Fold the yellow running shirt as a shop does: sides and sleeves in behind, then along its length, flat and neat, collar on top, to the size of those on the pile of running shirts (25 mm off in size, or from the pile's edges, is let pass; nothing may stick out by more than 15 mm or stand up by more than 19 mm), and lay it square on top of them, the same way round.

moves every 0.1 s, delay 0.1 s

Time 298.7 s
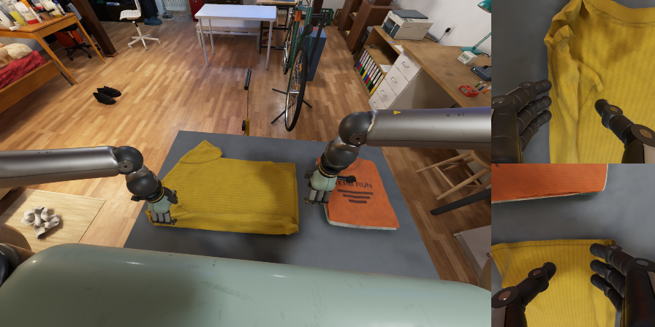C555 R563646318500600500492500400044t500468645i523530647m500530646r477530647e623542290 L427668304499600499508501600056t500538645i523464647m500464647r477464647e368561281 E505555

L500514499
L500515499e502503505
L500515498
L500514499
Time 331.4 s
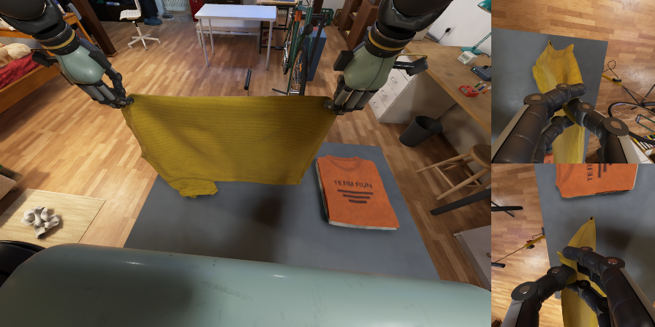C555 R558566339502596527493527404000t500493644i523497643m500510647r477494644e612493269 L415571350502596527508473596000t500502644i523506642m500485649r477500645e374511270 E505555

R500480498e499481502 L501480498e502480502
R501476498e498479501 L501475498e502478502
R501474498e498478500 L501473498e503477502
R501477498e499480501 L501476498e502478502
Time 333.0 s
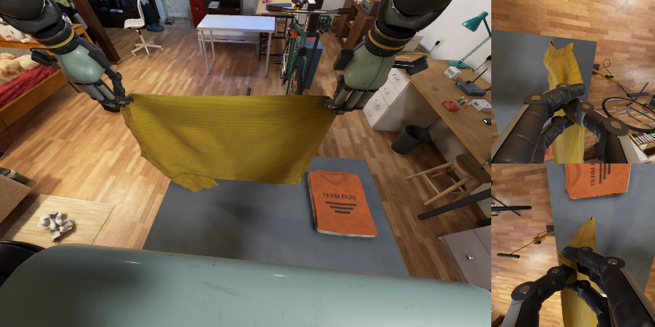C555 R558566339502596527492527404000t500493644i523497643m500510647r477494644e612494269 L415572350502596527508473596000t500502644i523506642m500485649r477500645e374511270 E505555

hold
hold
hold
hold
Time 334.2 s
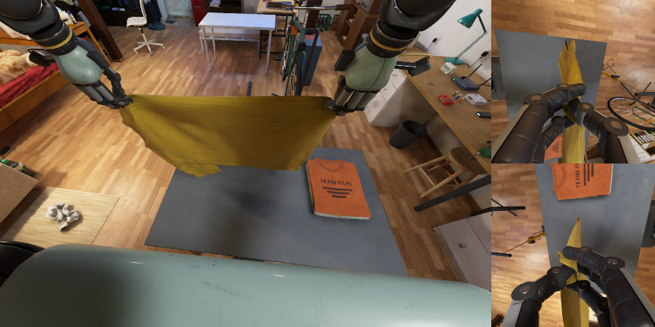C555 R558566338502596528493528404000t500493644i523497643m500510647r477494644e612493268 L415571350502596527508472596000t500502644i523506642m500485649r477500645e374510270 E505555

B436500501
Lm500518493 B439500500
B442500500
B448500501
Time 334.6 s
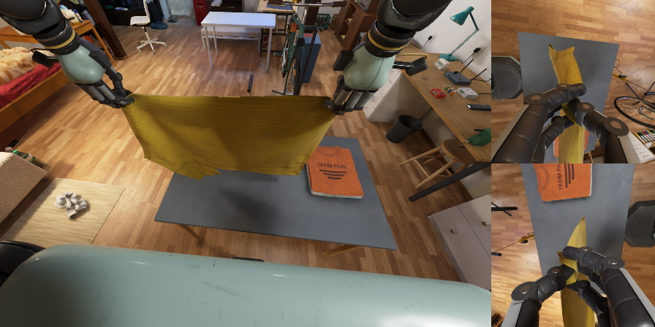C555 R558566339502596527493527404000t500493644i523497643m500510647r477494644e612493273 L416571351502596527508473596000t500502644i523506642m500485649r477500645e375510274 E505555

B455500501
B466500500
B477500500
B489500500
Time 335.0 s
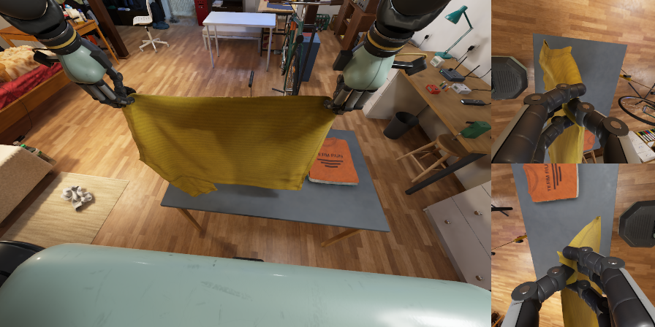C555 R558566340502596528493528404000t500493644i523497643m500510647r477494644e612493273 L416571351502596528508472596000t500502644i523506642m500485649r477500645e375510274 E505555

hold
hold
hold
L500498496
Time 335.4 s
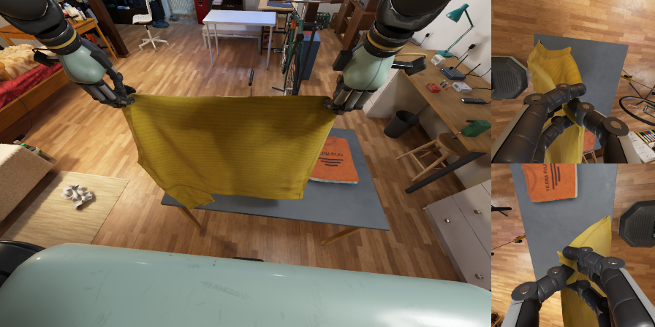C555 R558566340502596527493527404000t500493644i523497643m500510647r477494644e611493268 L416572351502596527508473596000t500502644i523506642m500485649r477500645e374510270 E505555

hold
hold
hold
hold
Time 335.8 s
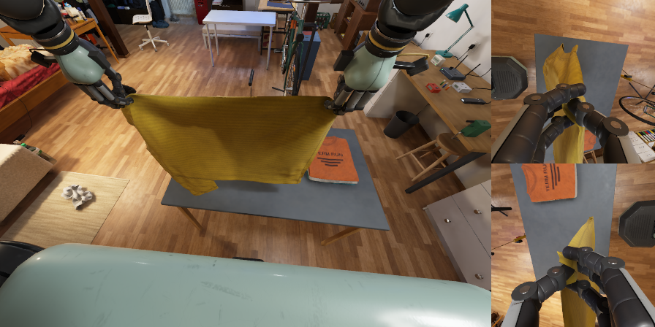C555 R558566339502596528493528404000t500493644i523497643m500510647r477494644e612493269 L415571350502596527508472596000t500502644i523506642m500485649r477500645e374510270 E505555

hold
hold
hold
hold
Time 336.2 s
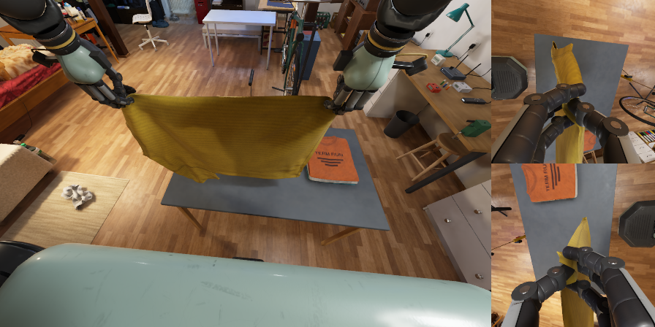C555 R558566339502596527493527404000t500493644i523497643m500510647r477494644e611493268 L415572350502596527508473596000t500502644i523506642m500485649r477500645e374510270 E505555

hold
hold
hold
hold
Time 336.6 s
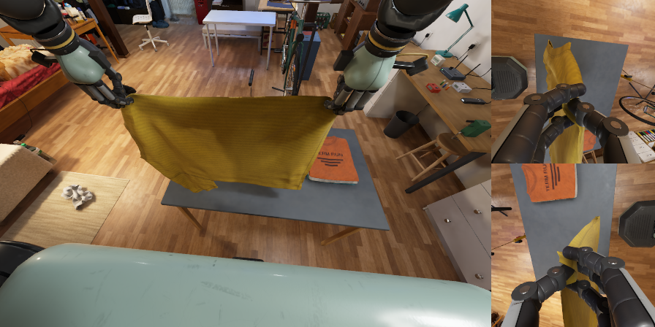C555 R558566339502596527493527404000t500493644i523497643m500510647r477494644e612493269 L415571350502596527508473596000t500502644i523506642m500485649r477500645e374510270 E505555

hold
hold
hold
hold
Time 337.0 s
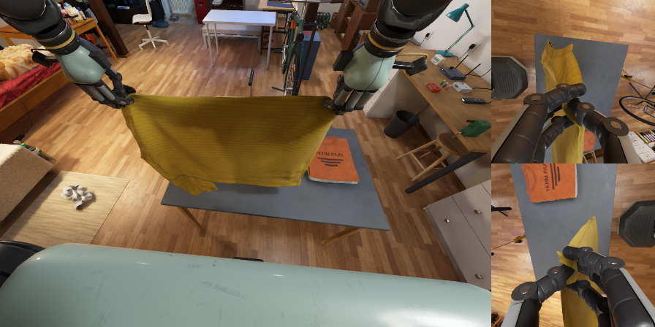C555 R558566339502596527493527404000t500493644i523497643m500510647r477494644e612493269 L415572350502596527508473596000t500502644i523506642m500485649r477500645e374510270 E505555

hold
hold
hold
hold
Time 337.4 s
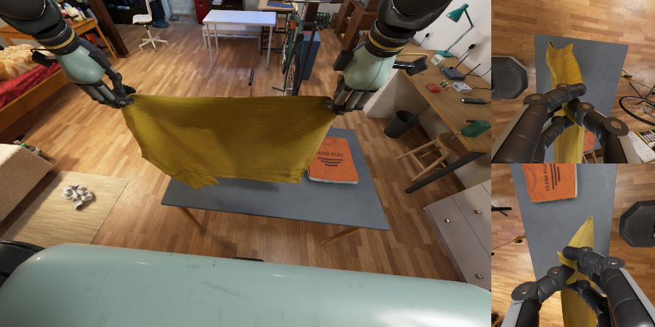C555 R558566339502596527493527404000t500493644i523497643m500510647r477494644e612493269 L415572350502596527508473596000t500502644i523506642m500485649r477500645e374510270 E505555

hold
hold
hold
hold
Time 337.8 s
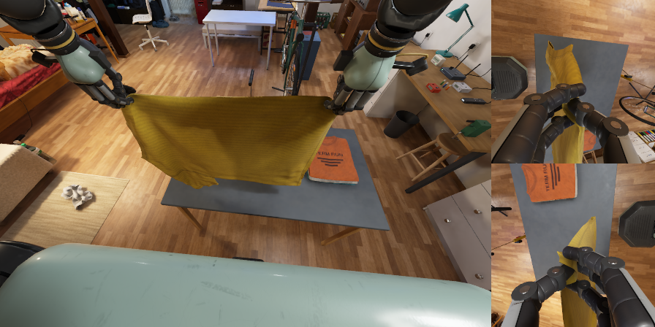C555 R558566339502596527493527404000t500493644i523497643m500510647r477494644e612493269 L415572350502596527508473596000t500502644i523506642m500485649r477500645e374510270 E505555

hold
hold
hold
hold
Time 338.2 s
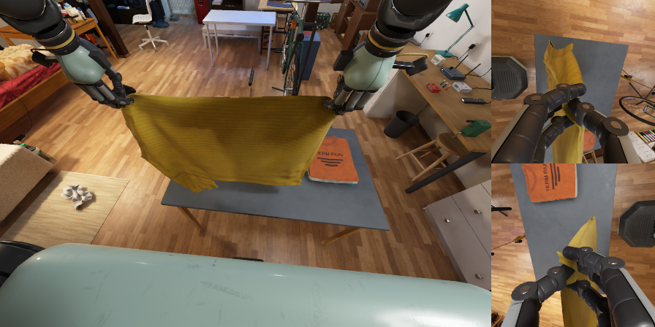C555 R558566339502596527493527404000t500493644i523497643m500510647r477494644e612493269 L415572350502596527508473596000t500502644i523506642m500485649r477500645e374510270 E505555

hold
hold
hold
hold
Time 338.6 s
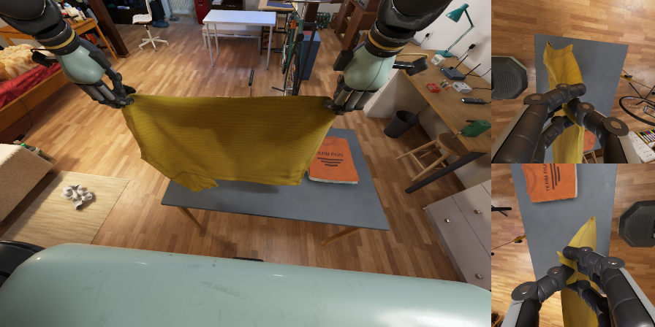C555 R558566339502596527493527404000t500493644i523497643m500510647r477494644e612493269 L415572350502596527508473596000t500502644i523506642m500485649r477500645e374510270 E505555

hold
hold
hold
R501505499 L501504499
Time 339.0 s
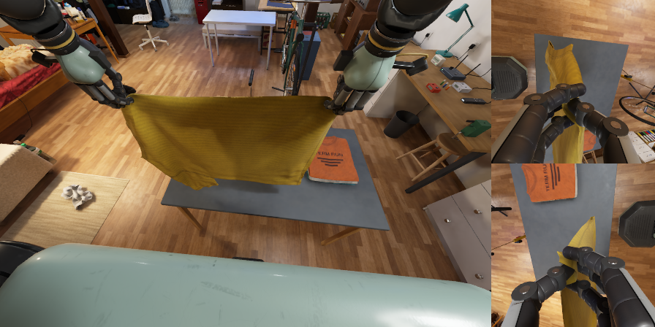C555 R558566339502596527493527404000t500493644i523497643m500510647r477494644e612493269 L415572350502596527508473596000t500502644i523506642m500485649r477500645e374510270 E505555

R502512500499500500500 L502510501499500500500
R502520502497500500500 L502517503497500500500
R502525505496501500500 L502522506497500501500
R503527507497501501500 L503523509497500501500
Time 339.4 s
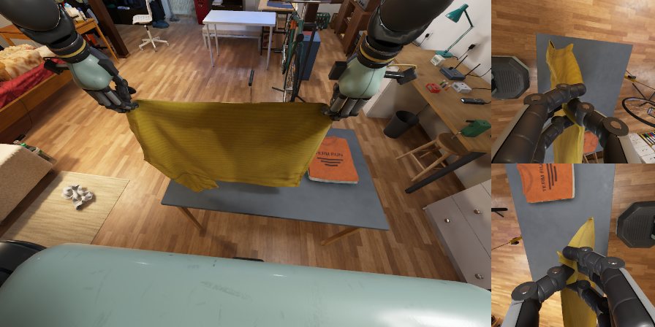C555 R558573340502597524492524403000t500493644i523497643m500510647r477494644e612495272 L416578352502597524508476597000t500502644i523506642m500485649r477500645e375511273 E505555

R503526509498500501500 L503522510497500500500
R504524511498500500500 L503520511498500500500
R504522513498500500500e493508516 L503520512498500500500
R503522514498500500500e492508516 L503519514498500500500
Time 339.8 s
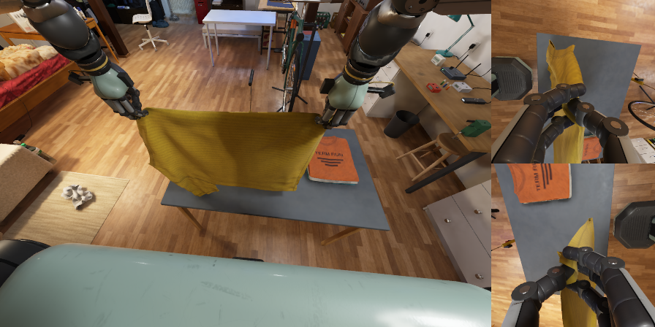C555 R559584345502598520492520402000t500493643i523497643m500510647r477494644e611500278 L417588357501598520508480598000t500502644i523506642m500485649r477500645e377512278 E505555

R503521516498500500500e492510517 L503518516498500500500
R504521517e492511517 L504518517
R504520518499500501500 L504518517499500500500
R505519518 L504517517499500500500
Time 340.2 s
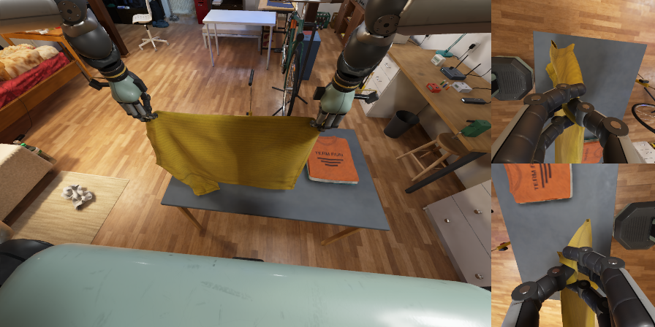C555 R561595354501599516492517402000t500493643i523497643m500510647r477494644e607505286 L418598365501599516508484598000t500502644i523506642m500485649r477500645e383514288 E505555

R505519518499500500500 L504516517499500500500
R504519518498500500500 L504516517499500500500e515510522
R503519519 L504517518499500500500e515512522
R503518519e491519518 L503517518499500500500
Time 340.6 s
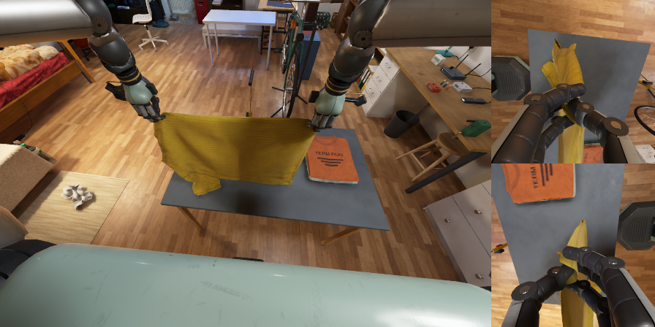C555 R562603362501599514492514401000t500493643i523497643m500510647r477494644e603509292 L419605373501599514508486599000t500502644i523506642m500485649r477500645e388516295 E505555

R503518519500500500500e492522518 L504516518e516513521
R505519519 L504516518e515517521
R505518519500500500500 L504516518500500500500e517515520
R503517519499500500500 L503516518
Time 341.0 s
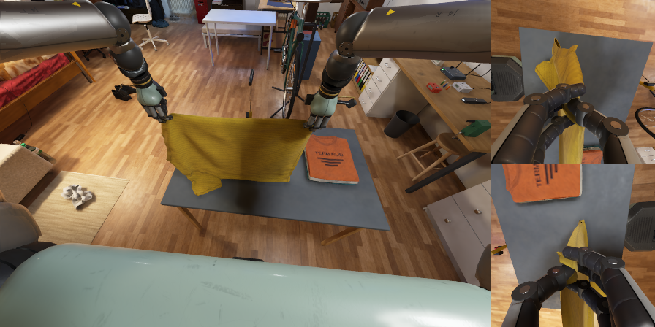C555 R563612371501599513492513401000t500493643i523497643m500510648r477494644e600517298 L420613381501599513508487599000t500502644i523506642m500485649r477500645e393522303 E505555

R503518520e485524517 L503516518500500500500
R503518520e486525516 L503516519499500500500
R504518520 L504516519e525520521
R504517520500500500500 L505516519e525522520
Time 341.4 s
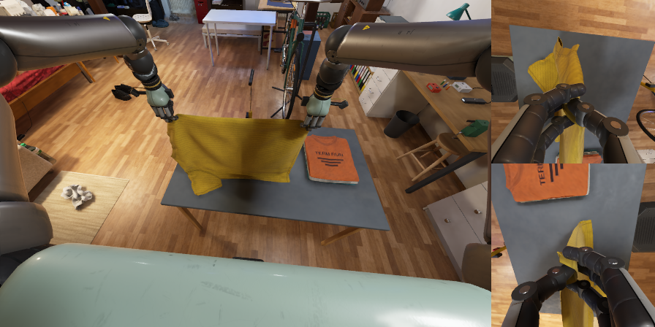C555 R565621381501599511492511401000t500493643i523497643m500511648r477494644e592527306 L422621391501599511508489599000t500502644i523506642m500485649r477500645e404529312 E505555

R503517519 L504516518500500500500e527521518
R502513515500500500500e480525513 L502512514
R502509510 L502508509
R502504503 L501503503
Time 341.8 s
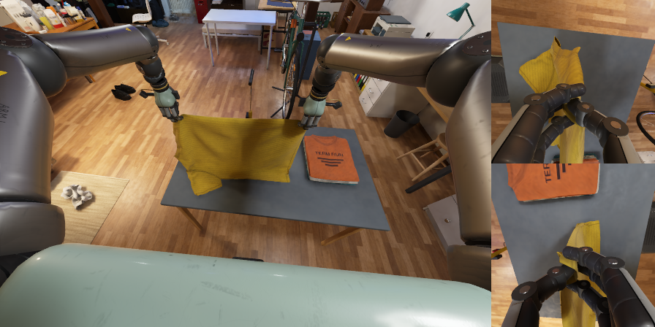C555 R565627388501599510492510401000t500493643i523497643m500511648r477494644e586533310 L422627398501599510508490599000t500502644i523506642m500485649r477500645e411535316 E505555

L501499499
hold
R501499497
hold
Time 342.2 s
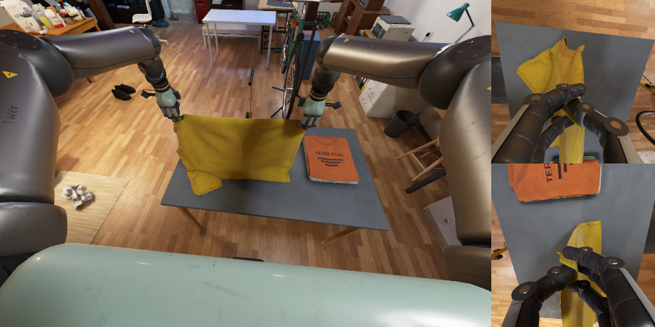C555 R565628389501599511492511401000t500493643i523497643m500511648r477494644e585535311 L423628399501599511509489599000t500502644i523506642m500485649r477500645e412536318 E505555

R501500499
L500500498
hold
hold
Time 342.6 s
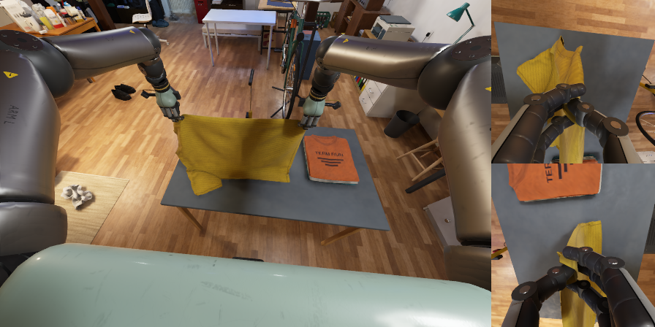C555 R565628389501599511492511401000t500493643i523497643m500511648r477494644e585535311 L422628399501599511509489599000t500502644i523506642m500485649r477500645e413536318 E505555

hold
B502500500
B508500500
B518500500
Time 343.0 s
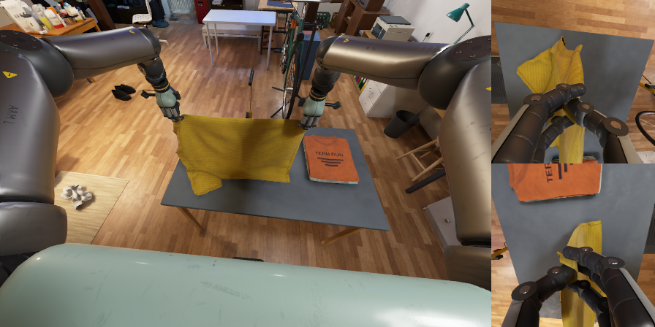C555 R566627389501599511492511401000t500493643i523497643m500511648r477494644e585535311 L422628399501599511508489599000t500502644i523506642m500485649r477500645e412536318 E505555

B527500500
B534500500
B538500499
B540500499
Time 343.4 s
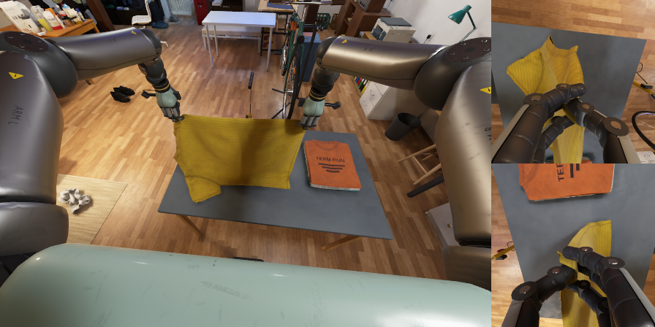C555 R566628390501599511492511401000t500493643i523497643m500511648r477494644e584536310 L423628400501599511508489599000t500502644i523506642m500485649r477500645e413537317 E505555

B540500500
L500496494500500500500 B538500500
B534500500
B527500500
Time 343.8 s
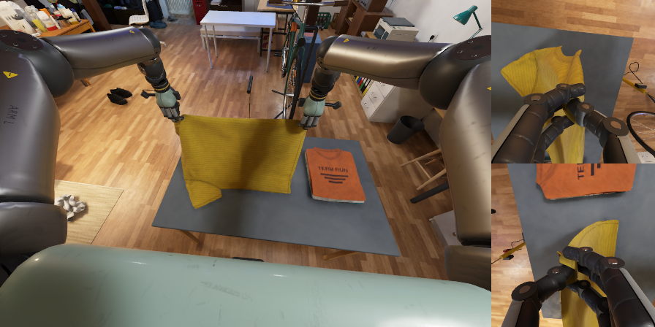C555 R565628389501599511492511401000t500493643i523497643m500511648r477494644e585535308 L423628398501599510509490599000t500502644i523506642m500485649r477500645e412536315 E505555

B519500500
B510500500
hold
hold
